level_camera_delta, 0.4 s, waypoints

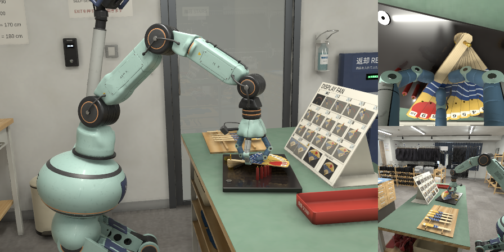R 192 406 1230, 0 100 0, 40 0 92, 28, tips 0 -21 132, 19 11 132, -19 11 132. Base. Camera 452, -1 22 98, 100 3 0

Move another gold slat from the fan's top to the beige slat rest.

R500502500500500500495t500500499i496499498m503498499 B500500500
